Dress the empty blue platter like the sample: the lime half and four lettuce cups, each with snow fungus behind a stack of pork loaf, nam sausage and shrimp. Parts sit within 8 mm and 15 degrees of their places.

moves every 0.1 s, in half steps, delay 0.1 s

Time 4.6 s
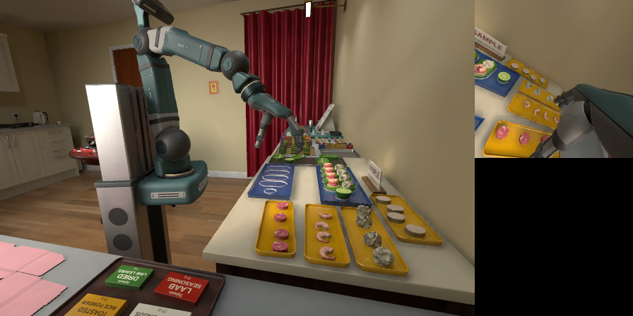C513 R522530400500600501582500443096t515488623i521606624m504606625e426452461

hold
Rm500498500
Ri498500500m500481499
Ri496500500m500456485
Ri495500500m501444462
Rm502457456
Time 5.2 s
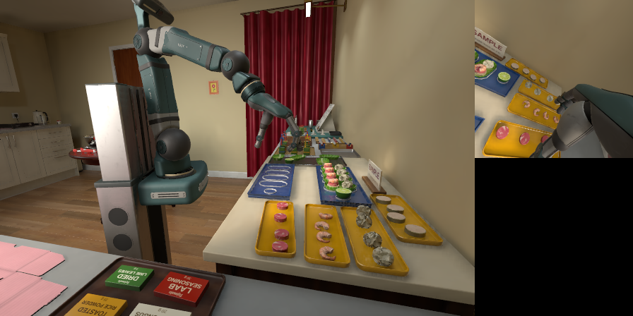C513 R522530400500600501582500443087t515488623i519605624m504574618e426452461

Ri498500500m502481467
Rm501495486
Rm501499493
Rt500501500i499499500m500500495
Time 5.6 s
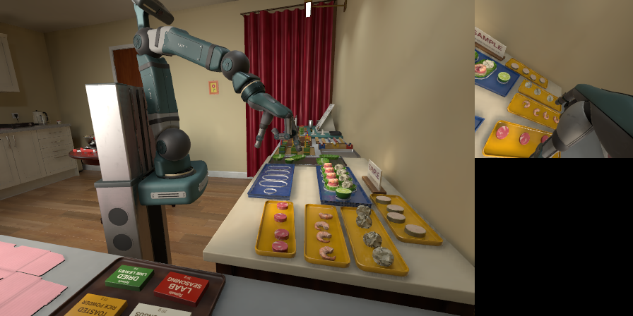C513 R522530400500600501582500443072t515488623i516605624m506544579e426452461

R505502509498494500500t500511501i499489501
R516506524498486502500t500514501
R526510543496478503500t500509501i500492501
R537514557494470503500t500510501i500491501m500500499
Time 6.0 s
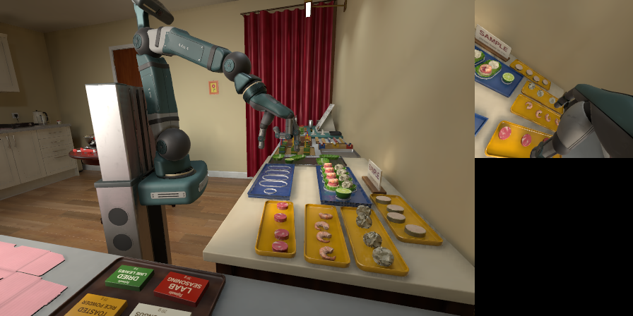C513 R524531403499600499585500448055t515499624i515595625m506544574e426452460

R542516569492464503500t500505500i500494500m500500501
R547516574490462503500t500510501i500490501m500500499
R548518578490460503500t500501500i500500499m500500501
R548518580490460503500t500508500i501492500m500500499
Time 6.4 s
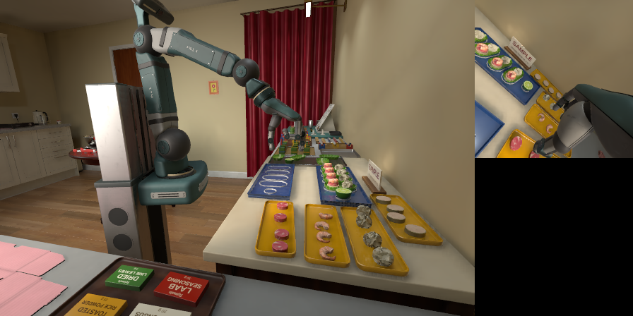C513 R532534415498600493596500471043t515507625i515586626m506544574e427451457

R550518582490460501500t500497499i500503499m500500501
R551518584492460499500i500503500
R551518586492462499500
R551520590490460499500
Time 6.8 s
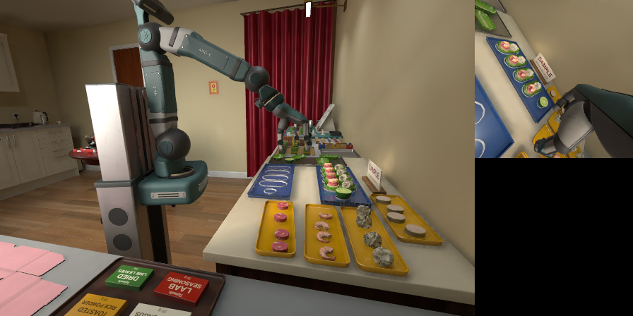C513 R541538431500599485600500498044t515506624i515588625m506544574e432451453

R552520591490460497500
R552520593490460497500
R554520595490462497500
R557522599489462496500
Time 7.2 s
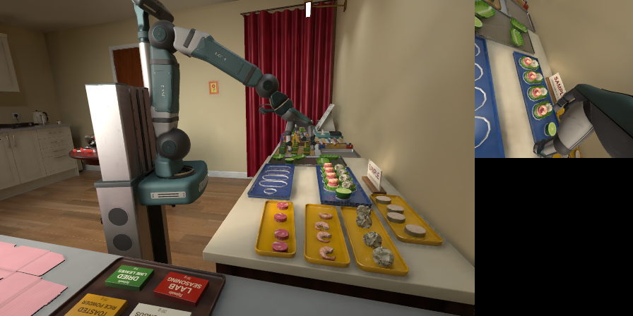C513 R552542448505597478597501526046t515505624i515588625m506544575e442450451

R557524601489462494500
R558524605489462494500
R560524604489462494500
R560524606491464491500
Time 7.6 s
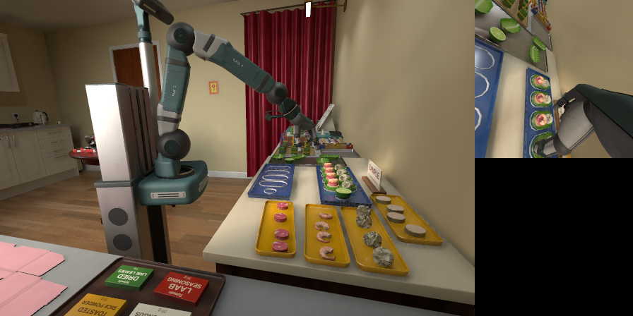C513 R564547467515595473586501551046t515505624i515589625m506544575e455452453

R560524604490466489500
R558524605490468489500
R560524604490470489500
R557526603492472489500
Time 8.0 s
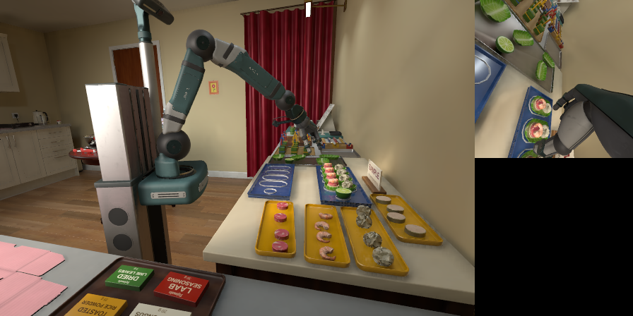C513 R576552487527591470572501569046t515505624i515589625m506544575e469456459

R557526603492472489500
R557524603492474489500
R559524603492474487500
R559524601494476487500
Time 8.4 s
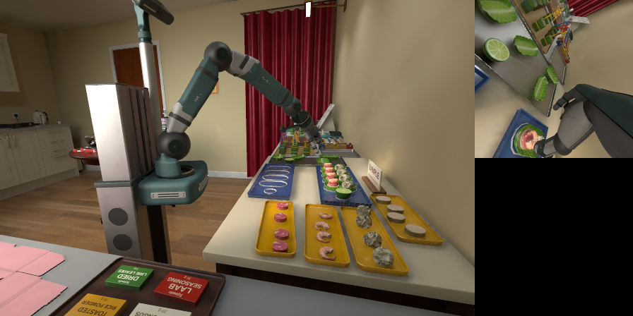C513 R588556507539587471558501582046t515505624i515589625m506544575e482463467

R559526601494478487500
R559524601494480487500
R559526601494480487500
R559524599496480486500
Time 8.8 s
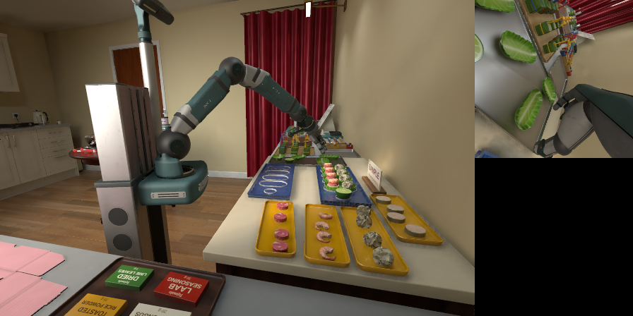C513 R603562529552582475543501590046t515505624i515589625m506544575e495477479

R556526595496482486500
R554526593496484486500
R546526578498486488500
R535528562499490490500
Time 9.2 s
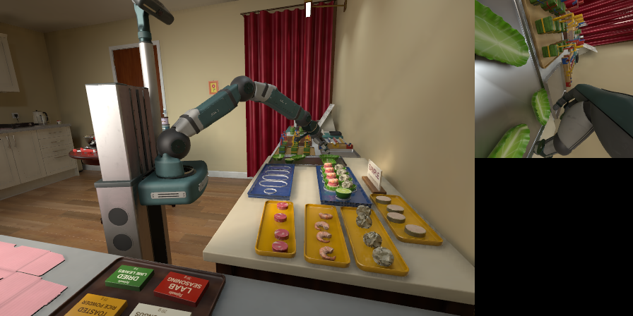C513 R613567546560577478533501594046t515505624i515589625m506544575e502489487

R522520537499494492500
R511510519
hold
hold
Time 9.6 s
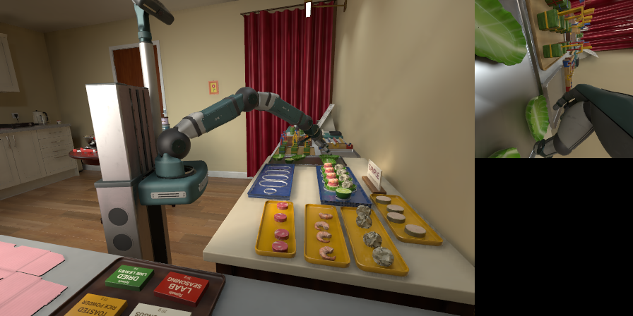C513 R617570553564574480529500596046t515505624i515589625m506544575e506499491

R498500498
R497498494503506506500
R499494490506510513500
R498492486507516521500
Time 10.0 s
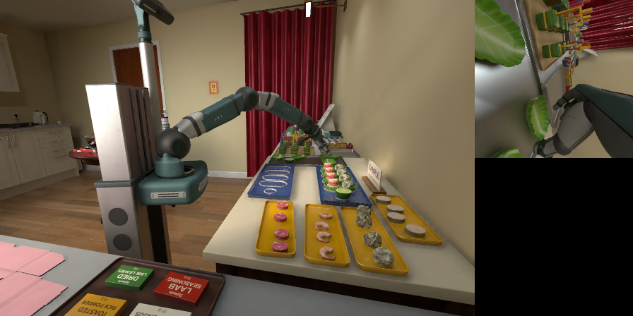C513 R616570552561576480532500595046t515505624i515589625m506544575e506499491

R497492482510522527500
R497492480512526529500
R497492478514528526500
R497492478514528524500
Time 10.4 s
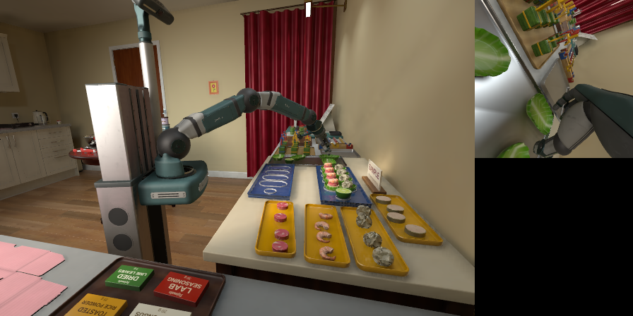C513 R615569548543587478546500589046t515505624i515589625m506544575e507501490

R497494478516530524500
R497496480515530522500
R497498480515532520500
R499496480517532518500
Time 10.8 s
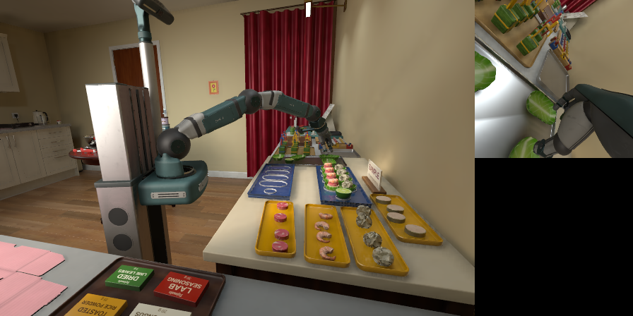C513 R614568544524595481563500577046t515505624i515589625m506544575e509502489

R499498480517532518500
R497498480518532516500
R495500480518534516500
R495498480520534513500
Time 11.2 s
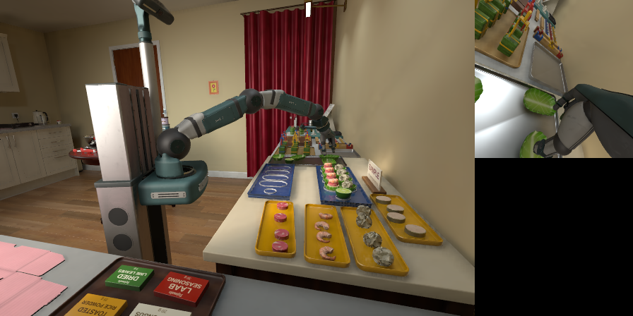C513 R612568540506599491582500558046t515505624i515589625m506544575e509501486

R497498480520534511500
R497498480520534509500
R495500479520532509500
R493500481521532507500
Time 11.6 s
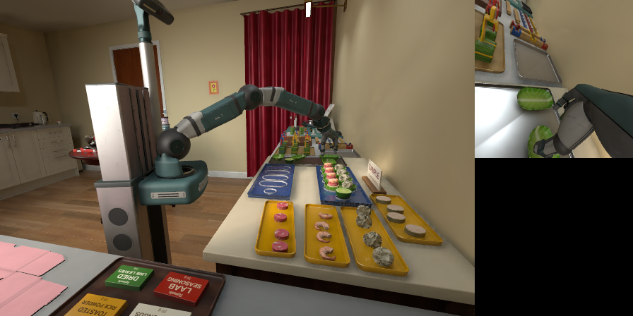C513 R611568537499600503592500539046t515505624i515589625m506544575e509498484

R493502479521534507500
R493502479523534507500
R495504479523532505500
R493504479525532502500
